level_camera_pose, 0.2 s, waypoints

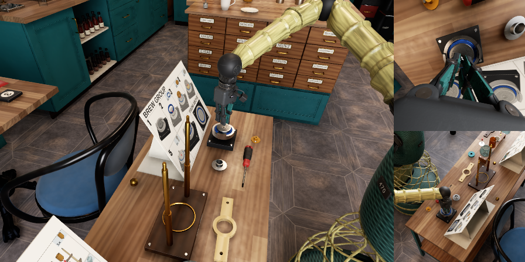R 125 613 846, -1 100 1, -74 0 -67, 9. Camera 718, 2 63 78, 100 -3 0
R531653462499600501426500433009

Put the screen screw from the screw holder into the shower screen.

R531654461499600501426500433000
